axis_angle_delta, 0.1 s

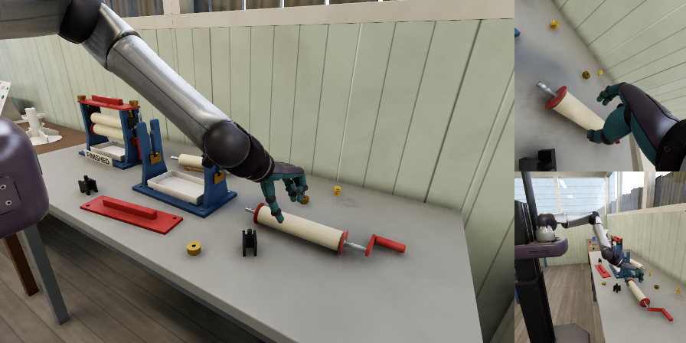R 551 -145 79, 17 -31 -93, 98 -5 20, 62, tips 15 8 125, 24 85 126, 6 85 125, -10 40 66, -21 39 60. Base. Camera 54 -357 397, 79 47 -40, 52 -85 2

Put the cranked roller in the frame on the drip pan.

position: 0.2 -1.0 -0.2; rotation: -0.57 0.31 0.76 3.0; gripper: 6.2; thumb: 0.0 -0.1 0.0; index: 0.0 0.0 0.0; middle: 0.0 0.0 0.0; ring: 0.0 0.0 0.0; little: 0.0 0.0 0.0
base: 0.0 0.0 0.0
